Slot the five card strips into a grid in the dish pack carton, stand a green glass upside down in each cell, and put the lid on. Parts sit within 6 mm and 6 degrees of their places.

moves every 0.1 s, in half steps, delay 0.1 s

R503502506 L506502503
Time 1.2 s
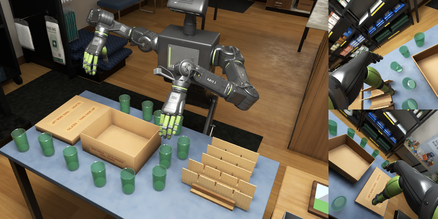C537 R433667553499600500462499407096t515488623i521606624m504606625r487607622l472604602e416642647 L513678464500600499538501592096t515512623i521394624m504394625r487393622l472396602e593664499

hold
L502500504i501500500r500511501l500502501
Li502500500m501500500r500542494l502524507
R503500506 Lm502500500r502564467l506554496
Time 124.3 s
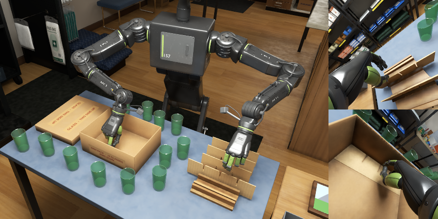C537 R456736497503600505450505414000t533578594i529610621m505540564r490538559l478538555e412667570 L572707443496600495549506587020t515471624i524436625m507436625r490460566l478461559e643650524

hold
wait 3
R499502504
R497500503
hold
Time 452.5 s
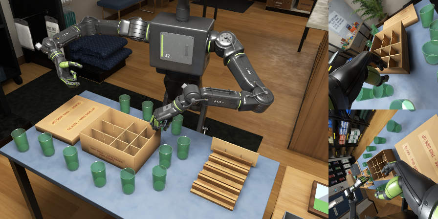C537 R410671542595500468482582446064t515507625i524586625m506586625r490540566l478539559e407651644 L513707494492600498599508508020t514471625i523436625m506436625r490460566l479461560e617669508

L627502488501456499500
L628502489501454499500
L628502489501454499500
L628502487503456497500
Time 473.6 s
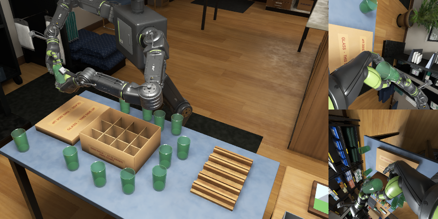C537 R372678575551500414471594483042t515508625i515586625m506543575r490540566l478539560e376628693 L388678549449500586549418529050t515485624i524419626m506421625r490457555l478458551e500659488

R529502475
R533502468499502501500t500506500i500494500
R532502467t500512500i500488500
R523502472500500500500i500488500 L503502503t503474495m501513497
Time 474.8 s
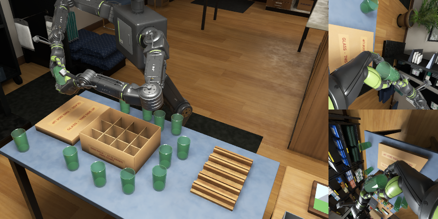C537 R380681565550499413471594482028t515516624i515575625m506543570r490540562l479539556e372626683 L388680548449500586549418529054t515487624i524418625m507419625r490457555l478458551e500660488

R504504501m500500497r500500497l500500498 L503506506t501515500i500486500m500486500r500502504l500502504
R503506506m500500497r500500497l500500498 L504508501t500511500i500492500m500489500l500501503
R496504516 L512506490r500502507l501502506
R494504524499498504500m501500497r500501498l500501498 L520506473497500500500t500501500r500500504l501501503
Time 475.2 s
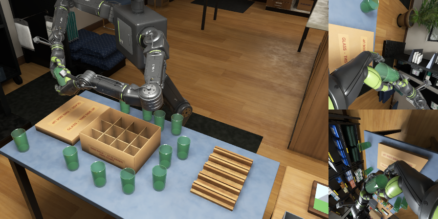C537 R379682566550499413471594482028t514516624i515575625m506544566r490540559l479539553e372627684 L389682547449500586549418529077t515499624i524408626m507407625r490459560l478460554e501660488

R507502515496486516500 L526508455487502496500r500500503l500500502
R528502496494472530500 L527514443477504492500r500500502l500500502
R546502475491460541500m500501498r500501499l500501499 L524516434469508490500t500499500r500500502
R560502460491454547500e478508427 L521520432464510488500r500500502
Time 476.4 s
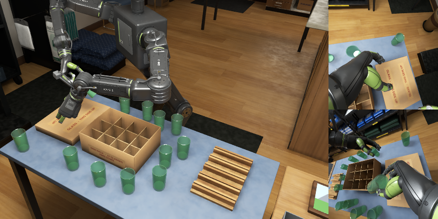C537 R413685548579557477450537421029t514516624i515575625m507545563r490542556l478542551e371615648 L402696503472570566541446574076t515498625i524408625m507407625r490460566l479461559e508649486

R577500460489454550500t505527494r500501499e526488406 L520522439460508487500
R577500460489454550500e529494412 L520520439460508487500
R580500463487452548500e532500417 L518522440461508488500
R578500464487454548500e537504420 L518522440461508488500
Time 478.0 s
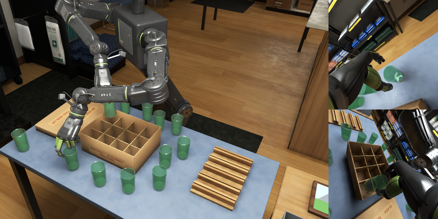C537 R446692528500600500527500404029t515516624i515575625m507545563r490543556l478542551e394612605 L412713467500600500548500588076t515498625i524408625m507407625r490460566l479461559e504650486

R503522514499500501500e477544501 L502526504t500495500i500506500m500506500
R502542513e470568499 L500540506t500489500i500512500m500512500
R502560513499500501500e469592498 L499546507t500489500i500512500m500512500
R502572510e473606499 L502538507t500490500i500512500m500512500
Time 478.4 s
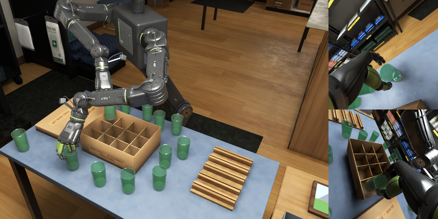C537 R446698529500600499527499404029t515516624i515575625m507545563r490543556l478542551e391618605 L412720468500600500548500588061t515492625i524416626m507415625r490460566l479461559e503652486

R503576508e476614505 L503522503t500501500i500499500m500501500
R504574507e485612507 L504512504t501492499i499503499m499502499r500500499l500500499
R504568507e492602514 Lt501482498i499507499m499505498r500500497l500500497
R504556507e496586516 Lt501476496i499512498m499510497
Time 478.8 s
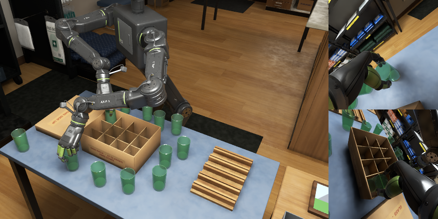C537 R446716530499600499527499404029t515516624i515575625m507545563r490543556l478542551e387648606 L412725468500600500548500588051t516486624i524420625m506421625r490460565l479461558e502654487

R503534506t501520496i502480496e499554513 L503494503i499512499r500500497
R502526507t500507499i500493499e499544513 L502494504t501475495i499517498m500514497r500500497l501499498
R503514506t500499500i500501500e499530510 L500480503l501499498
R502514507t500497500i500503500 L500450503r500500497l501499498
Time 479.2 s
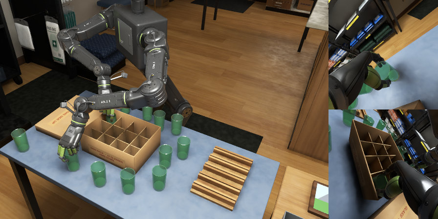C537 R446720530499600498527498404030t515516624i515577625m507545563r490543556l478542551e387657608 L412723468500600500548500588049t515486624i524422625m506422625r490460561l479460555e502653486

Rt500496500i501503500 L502420504t502474495r500500497l500500498
L502396504e482468496
R502502507i500501500e497514509 L502394504r500499498l500500498e479464496
R502484507e496520513 L502412504
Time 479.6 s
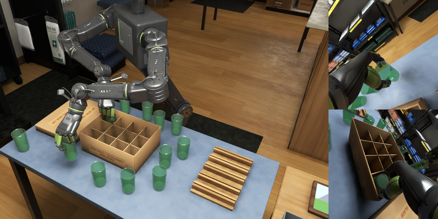C537 R446721530499600499527499404034t515514624i515579625m507545563r490543556l478542551e388658608 L412705468500600500548500588049t515486624i524422625m506423625r491460559l479460553e504648486

R503464506t500497500e495514511 L500436506
R500448506499502499500e493512513 L500466506503500500500r499499499l500499499
R492442512500506494500t500494500i500506500m500499503r500498502l500499502e486506520 L500488511506498500500
R468448525499516480500t500495500m500498507r500499503l500499503e467504546 L495492531517496505500
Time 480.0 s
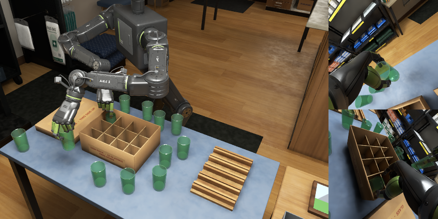C537 R445711531501600498524498403038t515510624i515581625m507545563r490542556l478542551e386662611 L411694469500600502548498588049t515486624i524422625m506423625r490459557l479459552e505643485

R444458538499528466500t500497500m500498507r500498507l501498506e450514582 L486488556529494511500r500499499
R426468551499536455500i500502500m499499507l501499503 L482486568536492512500
R419472556499540449500m499500505 L481486575540490513500
R419474556499542449500i500501500r500500502l500500502 L482486577541490514500
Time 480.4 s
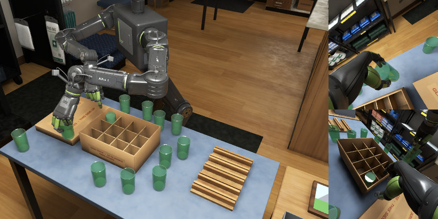C537 R430702540532595492497493400042t515507624i515586625m506543572r490540562l478540556e375666633 L407691483491596527543479588049t515486624i524422625m506423625r490458556l478459551e504643485

R421474554500542450500r500500502 L484486575541490514500
R424476554500542450500r500500502 L485486574541490514500
R422476556499542449500r500500502l500500502 L485488574541490514500
R422476556499542449500r500500502 L484488575541492514500
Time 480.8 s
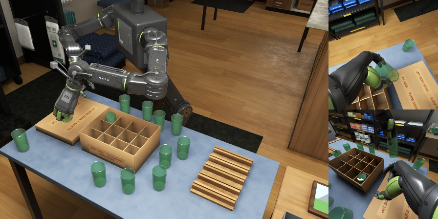C537 R416696549557579479468498405043t515507624i515586625m506543574r490540565l478540558e372669653 L403688498480583551541460582049t515486624i524422625m506423625r490458556l478459551e504645485

R422478556497542451500 L481488575541492514500
R422478556499542452500l501499501 L481488575541490514500e475514501
R424478557500540450500 L482490577541490514500e473520502
R427476557499540449500 L484488575541490514500t504474494i498515497r500499499e472526504
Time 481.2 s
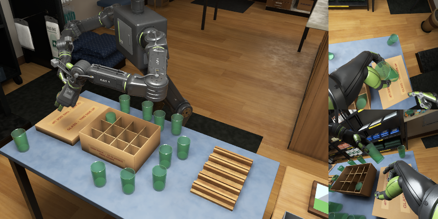C537 R396689562574550454440518422043t515507624i515586625m506543574r490540566l479539560e376669682 L398684517466557575541438567049t515486624i524422625m506423625r490458556l478459551e504648486

R426476554497542451500 L484490578541490514500
R428478556497542451500 L482492577540490516500
R429478554499542449500 L481492578541490514500
R436478547500542450500 L481492578541490514500
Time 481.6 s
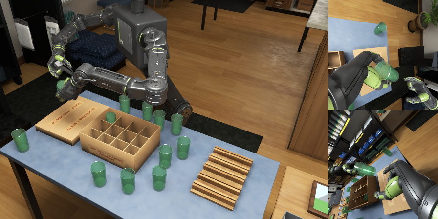C537 R379682572569520430430543443043t515507624i515586625m506543574r490540566l479539560e382665698 L393680535455527585544424548049t516486624i524422625m506423625r490457556l478459551e503654487

R449482537499540452500 L481494575539492515500
R476488513498532462500 L483498561533492512500
R503496491498522473500 L487500543523494508500t501474495
R510498487500512486500 L493502521513498504500
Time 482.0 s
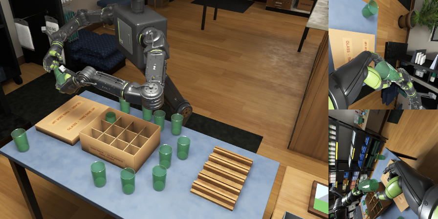C537 R372678576553501415434563459043t515507624i515586625m506543574r490540566l479539560e384662703 L388678548449502586548418530049t516486624i524422625m506423625r490457556l478459551e500661488

hold
hold
L504500504
hold
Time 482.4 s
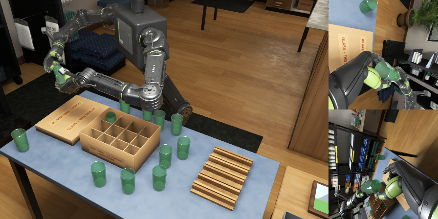C537 R372678575551500414434564461043t515507624i515586625m506543574r490540566l479539560e384662703 L388678548449500586549417529049t515486624i524422625m506423625r490457556l478459551e500661488

R507502498
R514502491500502500500
R524504484499502499500
R535506472496502499500
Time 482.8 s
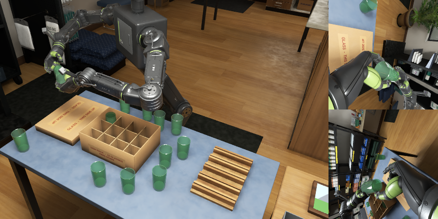C537 R374678573551499414434564461043t515507624i515586625m506543574r490540566l479539560e384663702 L388678549449500586549418529049t515486624i524422625m506423625r490457556l478459551e500661488

R542506465496504499500
R537502464
R529502467t500506500i500493500 L503502503
R518504478t500512500i500487500e483516457 L503504503
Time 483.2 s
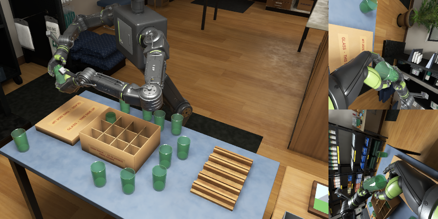C537 R379679566549497413434564461043t515507624i515586625m506543574r490540566l479539560e383668697 L388678549449500586549418529049t515486624i524422625m506423625r490457556l478459551e500661488

R512506490i500488500 L503506503e479504502
R507506498t500510500i500489500
R507506501t500501500i501496500 L502504504
R507506501t501511498i502486497m500500498r500500498l500500498 L503506506
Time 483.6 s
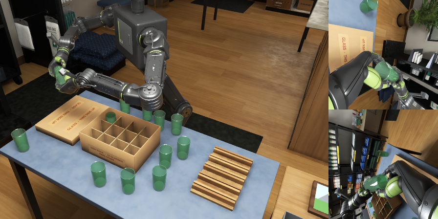C537 R380680564549497413434564461029t515515625i515576626m506543574r490540566l479539560e382670694 L388679548449500586549418529049t515486624i524422625m506423625r490457556l478459551e500661488

R507506501t502521495i503477494m501500497r500500497 L503508506t502480497i498511498m501509498
R508506500t502524495i503475494l501500497 L503508503t501493500i499504500m500503500
R508506500t502527494i503474493m500500497r500500497 L503508503t500501500i500499500m500499500
R507506501t502526494i503473493m500500497r500500497l501501497 L503506503t500503500i500497500m500497500
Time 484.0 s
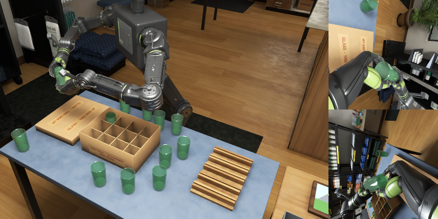C537 R380681564549497413434564461028t515517624i516575625m507543570r490540563l479539557e382671694 L388681548450500586549418529051t515488624i524422625m506423625r490457556l478459551e500661488

R506506503m500500497r500500497 L503506503t500504500i500495500m500495500
R502506510m500500497r500500497l500500498 L510506495t500513500i500485500m500484500r500502504l500501502
R499506518m500500497r500500497l500500498 L515504484t500510500i500488500m500487500r500501504l500502505
R506502511500492511500 L525500468t500506500i500493500m500492500r500502507l500501504
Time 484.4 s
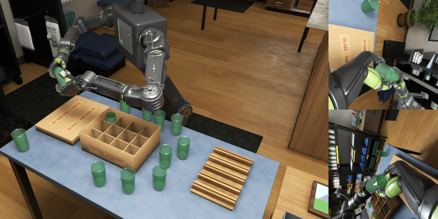C537 R379682566549497413434564461027t515517624i516575625m506543566r490540560l479540554e383670696 L389682546449500586549417529075t515499625i524409626m506409625r490459559l478460553e502661488

R520502497501480525500m500500497r500501498l500501498 L531496455501500499500
R539500471501468540500 L537494447503500494500t500499500r500500504l500500502
R558500448501460548500 L537492447503500494500r500500502
R566500436503456552500m500501499r500501499l500501499 L535490445503500494500r500500502
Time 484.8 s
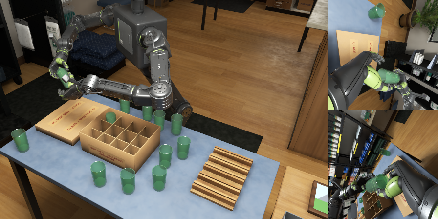C537 R385683562563511423429549449027t515517624i516575625m506543564r490541558l479541552e380667693 L395680537449500586546416528076t515499624i524408626m506408625r490459564l478460556e509659488

R568502437503456552500 L535490448504500493500r500500502l500500502
R569500439501456554500 L535488448506500494500r500500502
R569500439501456554500t503526494m500501500r499501499 L535490448504500496500
R569500439501456554500 L537490449503500494500l501501501
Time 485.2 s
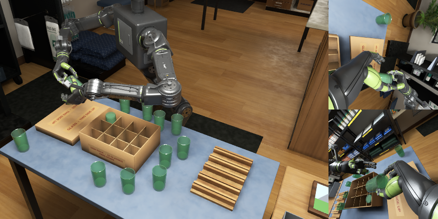C537 R401684547575544451439519423028t515517624i516575625m506544563r490542557l478541551e371665668 L403678523449500586542413525076t515499624i524408626m506408625r490459566l478460559e520655488

R571500440501456554500e487468380 L537490449504500493500
R569500442501456554500 L535490448504500493500
R569500442501456554500 L535490448503500494500
R572500441501458554500 L535490448503500494500
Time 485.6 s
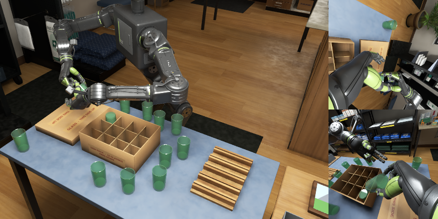C537 R415686534563574476465500406028t515517624i516575625m506545563r490542556l478541551e370657644 L411675510449500586537410522076t515499624i524408626m506408625r490460566l479461559e525651489

R572500441501458554500 L537490449504500493500
R572500444501456554500 L535488451503500494500
R574502446501456554500 L534490450504500496500
R571506449501456554500 L535490448504500496500
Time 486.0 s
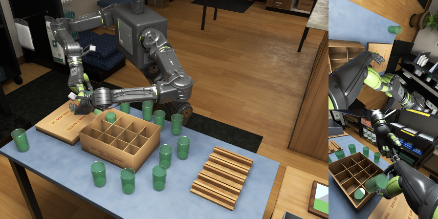C537 R429687521532594494500494400028t515517624i516575625m506545563r490542556l478541551e378645618 L418673498449500586533408519076t515499624i524408626m506408625r490460566l479461559e528649490

R564512453501458551500 L535490451503500494500
R546520472500466541500 L529492464503500494500e467508491
R525524491499476530500 L521494475501500496500
R507516501499488516500 L510496490
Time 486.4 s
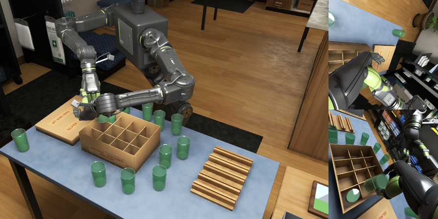C537 R438692514502600500527500404028t516517624i516575625m506545563r490542556l478541551e389639603 L424671488449500586529406517076t515499624i524408626m506408625r490460566l479461559e529647490

L501500501500500500500
hold
hold
R506508506500500500500
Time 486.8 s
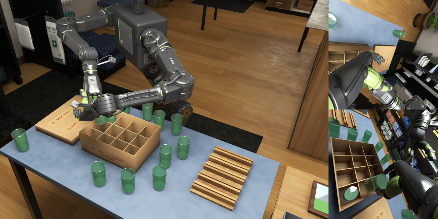C537 R437692514500600500529500404028t516517624i516575625m506545563r490542556l478541551e389639603 L424671488449500586529406517076t515499624i524408626m506408625r490460566l479461559e528648490

R506520508
R505540513
R503558511500500503500e503564503
R503570508e507572501
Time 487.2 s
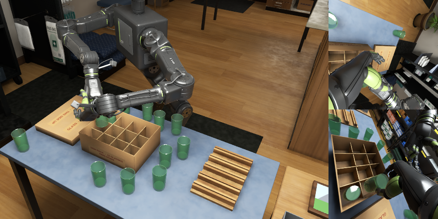C537 R438700515499600499529500404028t516517624i516575625m506545563r490542556l478541551e389645603 L424671488449500586529406517076t515499624i524408626m506408625r490460566l479461559e529647490

R504574507e511574503
R503572506e514576505
R503566506e516562504
R502552507
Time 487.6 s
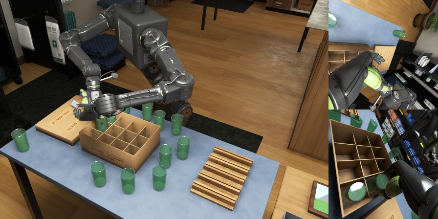C537 R438716515499600500529500404028t516517624i516575625m506545563r490542556l478541551e391659604 L424671488449500586529406517076t515499624i524408626m506408625r490460566l479461559e529647490

R502534507t502520496i501480495r500501499
R503520506t501507499i501493499r500501500
R503514506t500499500i501501500r500499500e510526501
Rt499497500i501503500r500499500
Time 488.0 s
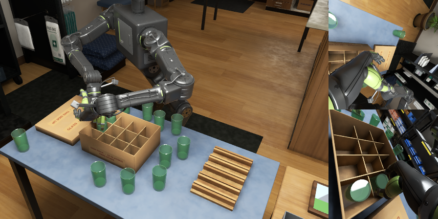C537 R438721514499600499529500404029t517516624i515575625m506545563r490543556l478542551e392662604 L424671488449500586529406517076t515499624i524408626m506408625r490460566l479461559e529647490

Rt499496500i500504500
Ri500502500
R502500507
R502484507
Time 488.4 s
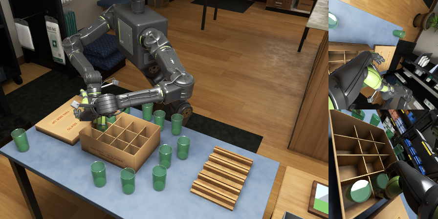C537 R438721515499600499529500404033t516514624i516579625m506545563r490542556l478542551e393664605 L424671488449500586529406517076t515499624i524408626m506408625r490460566l479461559e529647490

R500466506t500497500
R502444504
R504432504t500494500i500506500m500499504r500499504l501498502
R504436504t499495500i499507500m500498507l501498506 L504500504
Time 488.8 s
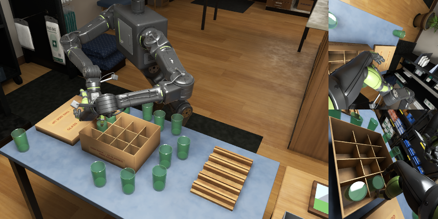C537 R437712515499600499529500404036t516511624i516579625m506545563r490541556l478541551e391660604 L424671488449500586529406517076t515499624i524408626m506408625r490460566l479461559e528647490

R504450504t499497500m500498508r500499507
R504472504m500500506l500499503
Rm500501504r500500504l500500502
Rr500500502l500500502
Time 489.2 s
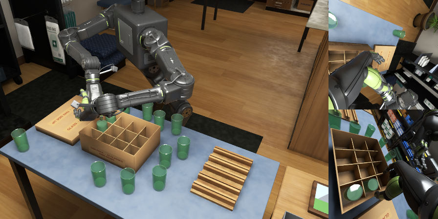C537 R438703515499600499529500404043t515507624i515586625m506543572r490540563l479539557e390654604 L424671488449500586529406517076t515499624i524408626m506408625r490460566l479461559e529647490

Rm500500502r500500502
R499500507500502497500l500500502 L500502503
R486494520501510490500 L487506505490504502500
R468488536502520480500 L470514505480510501500
R444482557503530465500 L448522506470518502500
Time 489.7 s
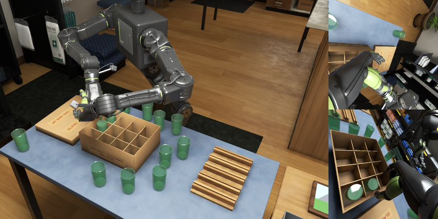C537 R437703516502600500526499403043t515507624i515586625m506543574r490540566l478539559e388654605 L423672488450502587530406519076t515499624i524408626m506408625r490460566l479461559e527648489

R428476573504540455500 L431528509460522504500
R423474578504544452500 L425530512456524503500
R427474580506544450500e462540607 L428530509456524503500
R429476578507544452500 L431530509456524503500
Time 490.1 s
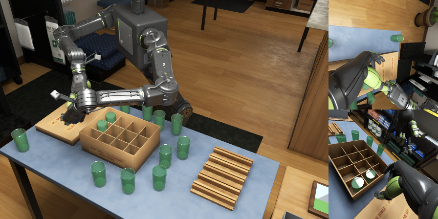C537 R421696532537593496493498400043t515507624i515586625m506543574r490540566l478539560e374661633 L407679489467529590537417541076t515499624i524408626m506408625r490460566l479461559e506653486

R429476578507544452500 L431532509456524503500
R429476578506544450500 L430532510458524504500
R427478580506544450500 L428532512458524504500
R427476580506544450500 L428530512455524504500
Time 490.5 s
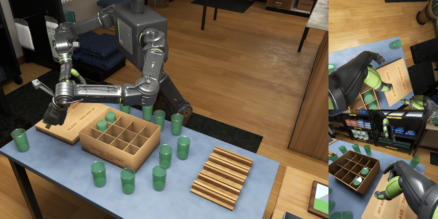C537 R407691546563576484465510407043t515507624i515586625m506543574r490540566l478539560e371665653 L393686490480553582547432556076t515499624i524408626m506408625r490460566l479461559e493653487

R429476581506544453500 L430530513455524504500
R429478581506546453500 L430532513458524504500e393492537
R431478581506544450500 L432534513458524504500
R431478581506544450500 L432534513455524504500
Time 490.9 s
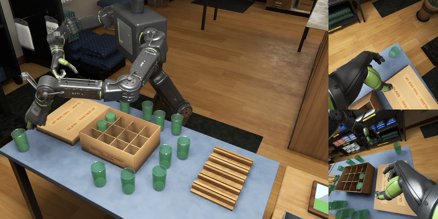C537 R389683564578547459441534427043t515507624i515586625m506543574r490540566l478539560e375664684 L375695491494580560562456565076t515499624i524408626m506408625r490460566l479461559e472651492

R433476580504544452500 L432534513455524504500
R433476580504544452500 L432534513458524504500
R434478578504544452500 L437536514458524504500
R436476580504544452500 L441540516455524504500
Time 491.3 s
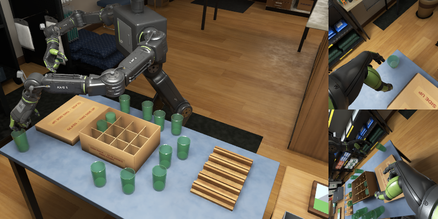C537 R374677581573520434438560450043t515507624i515586625m506543574r490540566l478539560e383659703 L359703493501595531575479562076t515499624i524408626m506408625r490460566l479461559e457651501

R440476575506544453500 L449540515458524504500
R454480561503536462500 L471538514466518504500
R469486542501524473500 L493536507477512503500
R486494520501512487500 L506522503489508503500
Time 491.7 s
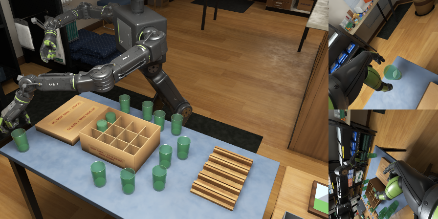C537 R361672594555503417447578468043t515507624i515586625m506543574r490540566l478539560e389653712 L348710494501600505584496554076t515499624i524408626m506408625r490460566l479461559e450653508

hold
hold
R504500501 L509500508500500500500
hold
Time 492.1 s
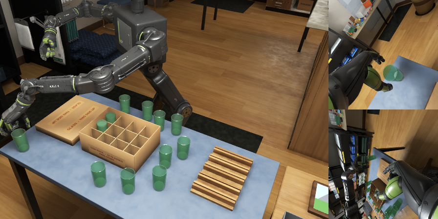C537 R359671596551500414450582471043t515507624i515586625m506543574r490540566l478539560e390651714 L348713493501600500586500551076t515499624i524408626m506408625r490460566l479461559e450655508

R503500503500500500500 L509500511
R504502501 L506510511
L505524513t500494500i500505500m500506500
L503538514t500488500i500511500m500512500
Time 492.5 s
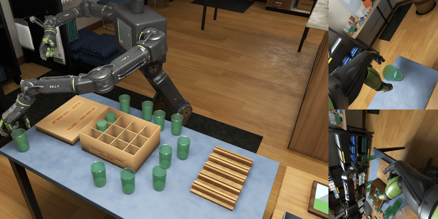C537 R359671596551500414450582471043t515507624i515586625m506543574r490540566l478539560e390651714 L348715493501600500586499552076t515499624i524408626m506408625r490460566l479461559e449656509

L506544514t500488500i500511500m500512500
L509532514t500489500i500511500m500512500
L510516512501504501500t500501500i500507500
Lt501495500i500501500m500501500r500500499
